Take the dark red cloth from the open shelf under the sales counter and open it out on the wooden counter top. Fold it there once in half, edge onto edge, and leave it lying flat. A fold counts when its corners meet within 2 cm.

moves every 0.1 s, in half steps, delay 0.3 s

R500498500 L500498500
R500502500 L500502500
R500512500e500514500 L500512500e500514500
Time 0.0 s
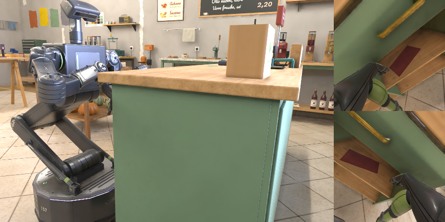C513 R447569522500600500588500452096t515488623i521606624m504606625r487607622l472604602e399532463 L484571585500600499412501548096t515512623i521394624m504394625r487393622l472396602e444579644

R498526499e500528500 L500526500e501530498
R498540499e500540500 L498540499e500540500
R500548500e497546500 L498548499e494544505
R500552500e497548500 L500552500e490544508
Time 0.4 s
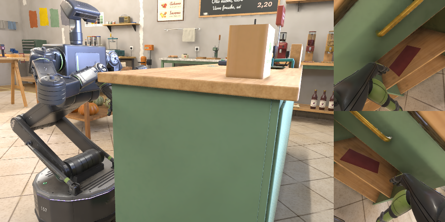C513 R447572522500600500588500452096t515488623i521606624m504606625r487607622l472604602e399533463 L484573585500600499412501548096t515512623i521394624m504394625r487393622l472396602e443580644

R500546500e497544500 L500546500e495542504
R500538500e500540500 L500536500e501540498
R500536500e500540500 L500536500e503540500
R500538500e500540500 L500538500e500542500
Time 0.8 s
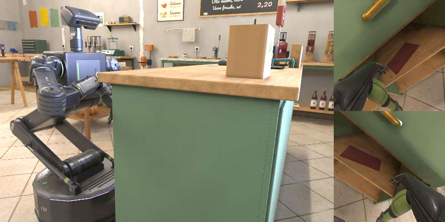C513 R447582522500600500588500452096t515488623i521606624m504606625r487607622l472604602e399543463 L484584585500600499412501548096t515512623i521394624m504394625r487393622l472396602e442589645

R500540500e500540500 L500540500e500542500
R500538500e500540500 L500538500e501542498
R500540500e500542500 L500540500e501542498
R500542500e500542500 L500540500e500542500
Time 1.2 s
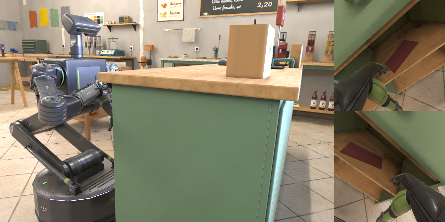C513 R447591522500600500588500452096t515488623i521606624m504606625r487607622l472604602e399552463 L484592585500600499412501548096t515512623i521394624m504394625r487393622l472396602e442598645

R498540499e500540500 L500540500e502540501
R498536499e500540500 L500536500e503540500
R500528500e503536500 L498530499e509538494
R500518500e504524501 L498518499e511530491
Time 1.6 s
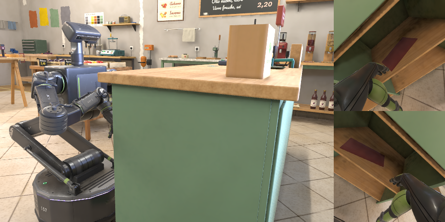C513 R447599522500600500588500452096t515488623i521606624m504606625r487607622l472604602e399561463 L484600585500600499412501548096t515512623i521394624m504394625r487393622l472396602e442607645

R500506500 L500506500
hold
hold
hold
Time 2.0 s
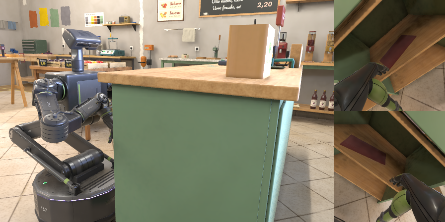C513 R447605522500600500588500452096t515488623i521606624m504606625r487607622l472604602e399568463 L484607585500600499412501548096t515512623i521394624m504394625r487393622l472396602e444615644

hold
R537514492496498492500t500509501i500491501m500491500r500491500l500493504 L532512486496500492500t500491501i500509501m500509500r500510500l500507504
R575528487493498483500t500512501i500488501m500488500r500488500l500491505 L563524473491500484500t500489501i500512501m500512500r500512500l500509505
R592534484492498480500t500512501i500486501m500488500r500488500l501491504 L576532468489500480500t500488501i500514501m500512500r500512500l501509504
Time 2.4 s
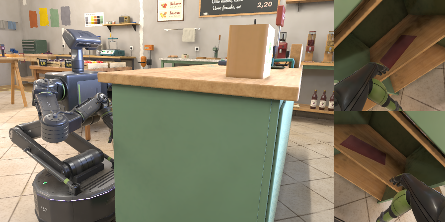C513 R447605522500600500588500452096t515488623i521606624m504606625r487607622l472604602e399568463 L484607585500600499412501548096t515512623i521394624m504394625r487393622l472396602e444615644

R590532483490498479500t500512500i500489500m500488500r500488500l501490504e512508511 L575532467490500479500t500488500i500511500m500512500r500512500l501510504
R591532481490498479500t500512500i500489500m500488500r500488500l500492503e515508513 L575530467490500479500t500488500i500511500m500512500r500512500l501509503
R593532482490496479500t500505500i500499500m500499500r500494500l500495502e517512517 L575530467488500479500t500495500i500501500m500501500r500506500l500505502
R593532482491496481500t501517499i500492500m500496500r500495500l500495501e518516520 L573530468488500479500t501483500i500508500m500504500r500505500l500505501
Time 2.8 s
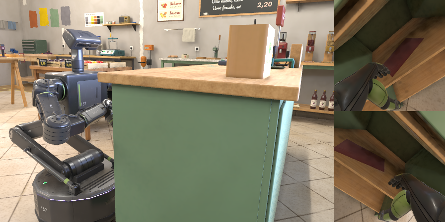C513 R462611519511599494588487453078t515500624i521592626m504594625r488594622l472595607e400570464 L497612579511599494413513548078t515500624i521408626m504406625r488406622l472405607e442616645

R593530482491498481500t500505500i500497500e521514522 L569528470489498480500t500495500i500503500l500503500
R593526479494498481500t501518498i500489499m500492499e524512524 L564524471490498483500t501482498i500511499m500508499
R595522479494498484500t500499500i500499500m500499500e526510526 L558520472491500484500t500501500i500502500m500501500
R595518479493498485500t500494500i500502500m500499500e530508531 L553518476495500487500t499506500i500498500m500501500
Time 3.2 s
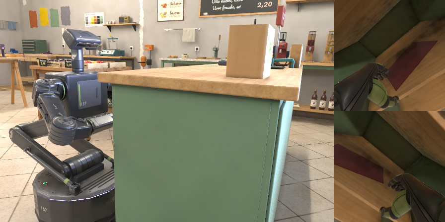C513 R482617515524596487586473457057t515514624i521584626m504587625r488585622l473587610e404572468 L514618572525596487416528546057t516487625i521416626m504413625r488415622l473413610e441617644

R597514480495496487500t499489501e535504534 L549516478494500488500
R597514480496496488500e537504538 L544514479494500491500
R598510478498498489500e540502545 L540514481494500491500
R598508478498498489500e542502551 L541512483494500491500
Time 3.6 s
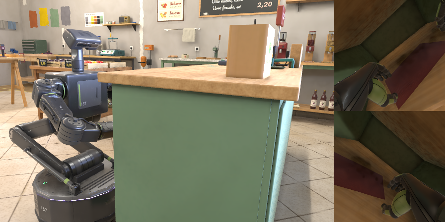C513 R503622510534592483583462460052t516515624i521581626m504584625r488584622l472586610e410574474 L527622567534592482419539544052t515485624i521419626m504416625r488417622l473415609e443617640

R591508478497498490500e540502555 L539512483496500492500
R555504487497498493500 L522504489
R519498497 L507498497500500497500
hold
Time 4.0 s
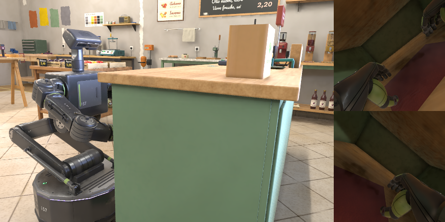C513 R524625505541589482582455463057t515511625i521582626m504583625r488584622l472586610e419574483 L536626563540589478422545543056t515489624i521418625m504417625r488417622l473415609e445616636

hold
L498498499
hold
R498496499
hold
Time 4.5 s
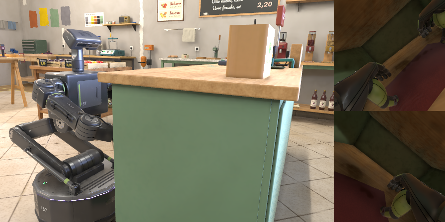C513 R529626504543588481581453464057t515511625i521582626m504583625r488584622l472586610e422575488 L538626562541588478422547542056t515489624i521418625m504417625r488417622l473415609e446616634

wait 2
R500508497 L498508499
R498522496 L498516496
R496528495 L496522495
R497526493 L495526494
R500516497 L495526497t502504501
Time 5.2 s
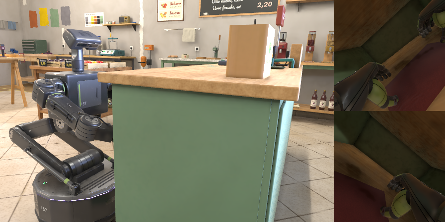C513 R529627504543588481581453464057t515511625i521582626m504583625r488584622l472586610e422575488 L538627561541588478422547542056t514488624i521417625m504417625r488417622l473415609e446616634

hold
Rt500497500 Lt504509501
Rt500496500 Lt505511501
R498512496t500495500 Lt505512501
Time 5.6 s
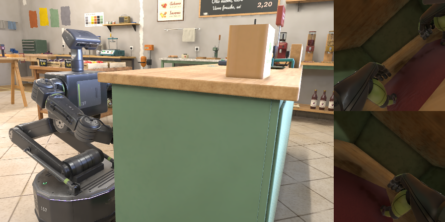C513 R528630503543588481581453464054t515514624i521582626m504583625r488584622l472586610e421577489 L537628561542588478423547542050t512483624i521417625m504417625r488417622l473415609e445617633

R488512496500502503500 L501518496502500504500t506513501
R472510498503504507500t500494500 L497514493504500508500t506514501
R452510498505506513500t499491501e482494470 L496516488506500512500t507515501
R438510498506506516500t498490501e478492462 L491518484509500516500t507515500
R431512501507506517500t498489501e475494463 L491520481509500519500t507515500
R433514502509508519500t498489500 L491522481507498517500
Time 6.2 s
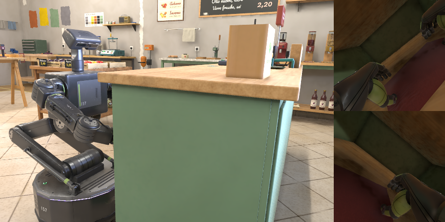C513 R525630503541590482581455463052t516516624i521582626m504583625r488584622l472586610e420577487 L538628560539590479422545543052t513484624i521417625m504417625r488417622l473415609e447616633

R446514504506506516500t497488500 L490522483507498515500t507514500
R461510504505504513500t497488499 L489518488506500512500
R476498503505502513500t497488499 L494504491506500512500t508512499
R491486499507500515500t498489499 L499492494507500515500
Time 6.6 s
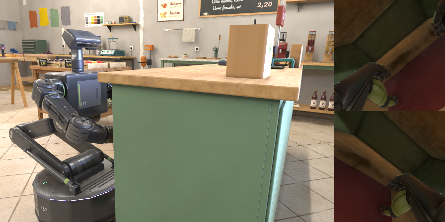C513 R512631503530594485584467456053t516514625i521582626m504583625r488584622l472586610e415576480 L537628557529594484417533545056t514489624i521417625m504417625r488417622l473415609e451614628

R501482496509500519500 L504488498509500519500t504506499
R503486492512500525500t501503500 L507490500511500522500t499497500
R502500494515500528500t501508501 L507498500514500525500t495491501
R503504495513500524500 L507504500513500524500t494490501
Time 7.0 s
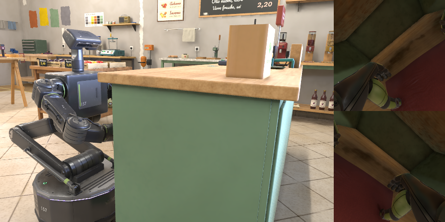C513 R507631504520597489585477453064t514504624i521582626m504583625r488584622l472586610e414574477 L536628556520598490415522547066t520499624i521417625m504417625r488417622l473415609e455612625

R501504498508498513500 L504502501507500515500
Lt498496500
R498498499500500500500
Rt500501500
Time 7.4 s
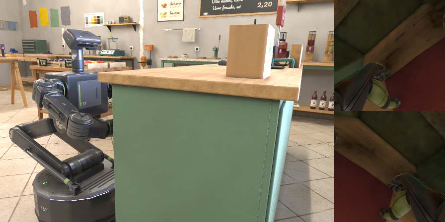C513 R507630503504600498587496451061t514507624i521582626m504583625r488584622l472586610e417570479 L536628556504600498413505548062t518495624i521417625m504417625r488417622l473415609e463606619

hold
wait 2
L497496500
hold
hold
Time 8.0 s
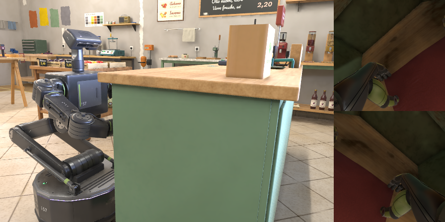C513 R507630503500600500588500452057t515510625i521582626m504583625r488584622l472586610e418570480 L537628556500600500412500548057t515489625i521417625m504417625r488417622l473415609e463606618

hold
R497506500 L496504499
R496512499e498500499 L493512500
R494516498 L491516499
R495514497 L491514499501498498500
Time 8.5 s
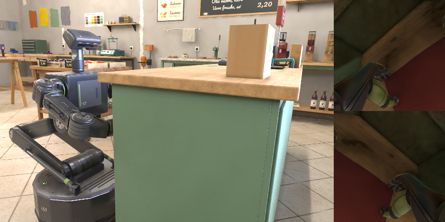C513 R507631503500600500588500452057t515511625i521582626m504583625r488584622l472586610e418570480 L536628556500600500412500548057t515489625i521417625m504417625r488417622l473415609e463606619

R494510498 L493510500
L494508501500500500500
R498504499500500500500 Lm500501500
R498504499 L497506500
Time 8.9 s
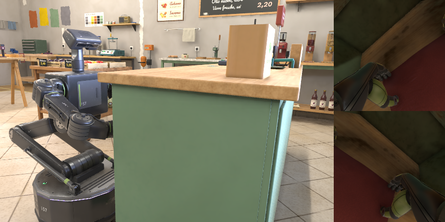C513 R506633502501600500588499452057t515510625i521582625m504583625r488584622l472586610e417571479 L535631556501600500412501547057t515489625i521417625m504417625r488417622l473415609e462607619

hold
Rt500505500i500494500m500494501r500494500l500496500 Lt501495500i500506500m500506500r500506500l500505500
R494504501t500511500i500488500m500488501r500488500l500490500 L493506503t500489500i500512500m500512500r500512500l500511500
R490506503t500511500i500488500m500488500r500488500l500490499 L490504503i500512500m500512500r500512500l500511500
R489506505t500511500i500487500m500487500r500488500l500491499 L489504505t500489500i500512500m500512500r500512500l500511500
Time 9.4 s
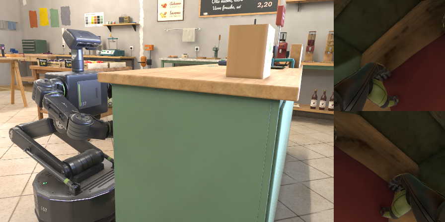C513 R506633502501600499588499452057t515510625i521582625m504583625r488583622l472586610e417571479 L535631556501600499412501548056t515489624i521417625m504417625r488417622l473415609e461607619

R490506503t500511500i500487500m500487500r500488500l500489500 L490506503t501489500i500513500m500512500r500512500l500511500
R492506501t501511500i500494500m500489500r500494500l500488500 L492506504t501489500i500512500m500511500r500505500l500510500
R493506503t501512499i500494499m500494499r500494500l500495500 L492506504t501489499i500508499m500505500r500506500l500505500
R493506503t501507499m500497499l500496500 L492506504t501494499i500506499m500503500l500503500
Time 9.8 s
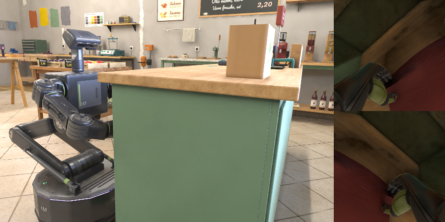C513 R505633503501600499588499452034t514520625i521569626m504570626r488569622l472574609e416571479 L534631556501600499412501548034t514479625i521429626m504430625r488431622l473428609e461608620

R490506503t500507499i500497500l500498500 L492506504t500495500
R490504503t502513496i500493498m500496499r500494500l500493500 L492504504t501489497i500509498m500503499r500506500l500506500
R492504501t503525491i499486496m500493498 L492504504t503476491i499516495m500507497r500506500l500507500
R493504503t504529488i499483494m500491497r500495500l500495500 L492504504t503473488i499519493m500509496r500506500l500507500
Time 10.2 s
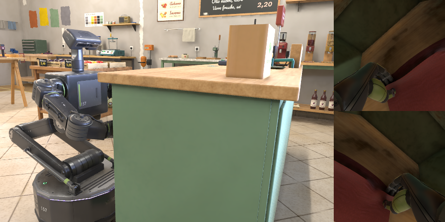C513 R504633504501600500588499452018t515529625i521562625m504562625r488562622l472565609e416572478 L533631557501600499412502548017t515469624i521436626m504438625r488438622l472436609e460609620

R492502504t502519492i499489496m500494498r500497499l500497500 L492500504t502485494i499511496m500506498
R492502504t501513495i500490497r500497499l500497500 L492500504t501491497i500508497m500503499r500502500
R492502501t500508497i500492498m500496499r500496499 L493502503t501495498i500507498m500501500r500502500
R492502501t500504499i500494499m500497500r500497500l500498500 L495502504t500498500i500506499m500500501l500501500
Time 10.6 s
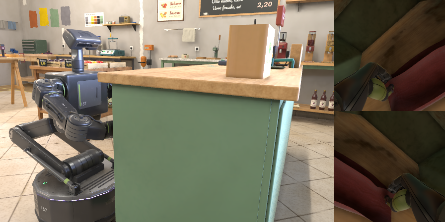C513 R503633504501600499588499452001t517541622i521557624m504557624r487557622l472558609e416572478 L531631557501600499412501548000t516458621i521443624m504443624r487445622l472443610e459609621

Rt499502500i500496499r500497500l500498500 Lt500501501i500504499r500502500l500502500
Rt499500500 L496502502t499502501i500503499
R497504500t499500500i500497499m500498500l501498500 Lt499502501i500503500r500502500l500502500
Rt499499500i500498500r500499500 Lt499503501i500502500
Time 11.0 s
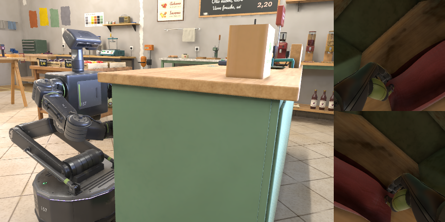C513 R502633505501600500588499452002t517540622i521557625m504557625r487553621l472555609e415572478 L531631558501600499412501548000t516459622i521444625m504444624r488447622l472445610e459610622

Ri500499500m500499500 Lt500503501m500500501
Rt499499500
Rt500504499i500498499m500499500 Lt500497499i500503499m500501500r500501500
Rt500508498i499496498m500497499 Lt501492498i499505499m500502499l500501500
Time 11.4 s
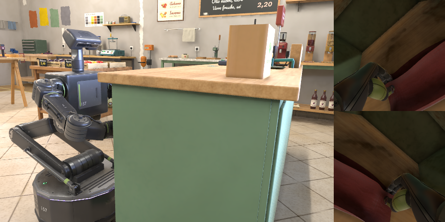C513 R502633505501600499588499452003t516538623i521556625m504556625r487552621l473553609e415572478 L530631558501600499412501548001t515461623i521445625m504445624r487449622l472447610e459610622

R496502502t500509497i499495498 Lt501491497m500502499
L499500502i499505498m500502499
L499500502i500506498m500502500r500501500l501501500
hold
R496494499498500499500 L496494502500500497500
R493484503496500492500 L493484503496500492500
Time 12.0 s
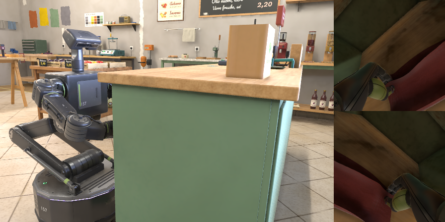C513 R502633505501600500588499452002t516538623i520555625m504555625r487551621l473553609e415572478 L530631558501600499412501548000t515461623i521446625m504446624r487450622l472448610e459610622

R493474503494500488500 L493474503494500488500t501492498m501502499
R492470504493500485500 L493468503493500485500
R495470504493500485500 L493468500493500485500
R495472504492500487500 L493468500492500487500t500491497r500501500l500501500
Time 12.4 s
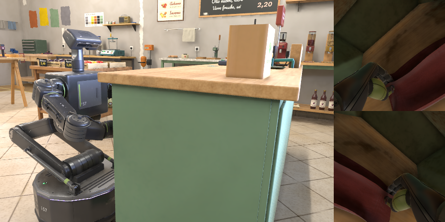C513 R501632505504600497588495452001t516538623i520555625m504555625r487551621l473553609e414572477 L530629558504600498412505548000t515461623i521447625m504447625r487451622l473449610e458610623

R495478504494500491500e497490493 L494476501494500491500i499506498
R496488502
hold
Lm500503499
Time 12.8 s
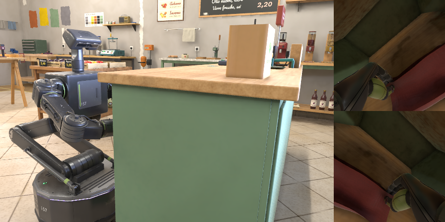C513 R501626506514599492587484453001t516539623i520555625m504555625r487551621l473553609e412571475 L529623558514599492413516547000t516461623i521446625m505447625r487451622l473449610e455612626

Lt501491497
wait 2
R499506502502500501500 Li500507498
R500518503504500508500
R500528503508500513500
R500528503509500516500 Lr500501500l500501500
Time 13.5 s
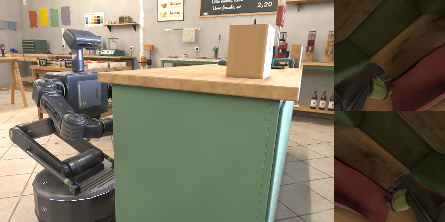C513 R501625506515599492587483453001t516539623i520555625m504555625r487551621l473553609e412570474 L529623558515599492413517547000t515461623i521446625m504447625r487452622l473450610e455612626

R502524501508500513500
R502522501506500512500
R498518499504500508500
R498510499502500504500
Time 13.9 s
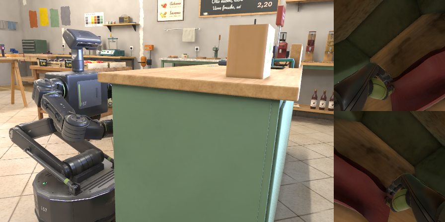C513 R501630507507600496588492452001t516538623i520555625m504555625r487551621l473553609e414572476 L529623558515599492413517547000t516461624i522447626m504447625r487452622l473450610e455612626

hold
hold
Rt500508498i500496499
Rt500503499i500501500m500503500r500505501l499504501
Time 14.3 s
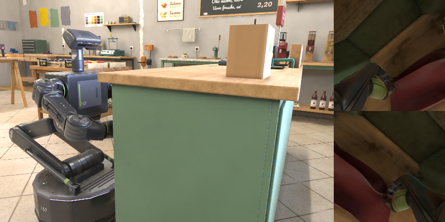C513 R501633507501600500588499452001t516538623i520554624m504554624r487551621l473553609e415572477 L529623558515599492413517547000t516461624i522447626m504447625r487453622l473451610e455612626

Rt499488502i501514502m500514502r499516502l497514502
Rt499474501i500522501m500526501r500527501l498525502
Rt499472502i500527501r500528499l500527500
Rt500475499i500526499m500519499
Rt500483498i500520498m501516498r501510499l502509498
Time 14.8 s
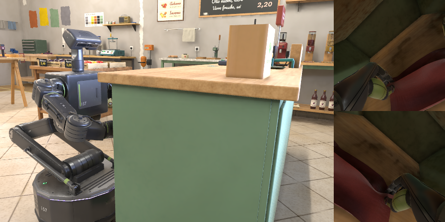C513 R501634507501600500588499452011t515534624i521559625m504561625r487560623l471561611e415572478 L529623558515599492413517547000t516461624i522447626m504447625r487453622l473451610e455612626

Rt500488498i501515498m501513499l501505498
Rt500492499r500501500l501503499
Rt500502501i500497501m500502501r500496500l500498499
R501498498t501519501i500485502m499493501
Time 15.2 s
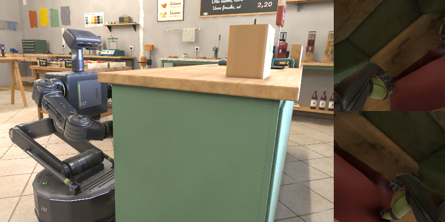C513 R501634507501600500588499452066t515506623i521588624m504585624r488584622l472584610e415572478 L529623558515599492413517547000t516461624i522447626m504447625r487453622l473451610e455612626

R504498498t502534497i499477500m500488500l500497500
R504500498t502538493i499477498m500487499
R504502498i500482497m500488499r500494500l500494500
R506500499t500509498i500488499m500489500r500488500l500488500
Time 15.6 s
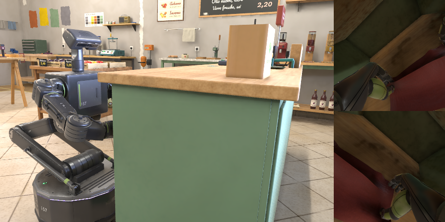C513 R501634507501600500588499452059t515512624i521585625m504586625r488581622l472583609e415572478 L529623558515599492413517547000t516461624i522447626m504447625r487453622l473451610e455612626

R506498499t499495502i500495500r500487500l500487500
R504498498t499490504i500499501m500495501r500489500l500489500
R504500498t499491504m500497501r500492500l500492500
R505500496t499492503
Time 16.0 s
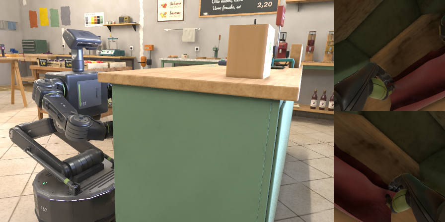C513 R502634506501600500588499452010t517542619i521564623m504570624r488573622l472575609e415572478 L529623558515599492413517547000t516461624i522447626m504447625r487453622l473451610e455612626

R507500497i500502501r500496500
R506500499m500500501r500497500l501498500
R504502498t500497501l501498500
R505502496t500497501
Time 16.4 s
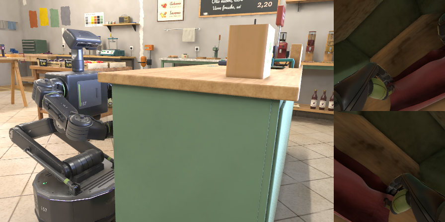C513 R504634506501600500588499452017t516532623i521563624m504566624r488563622l472565609e416572479 L529623558515599492413517547000t516461624i522447626m504447625r487453622l473451610e455612626

R505502496r500499500
R505502496l500499500
R505504496m500500501
R505504496
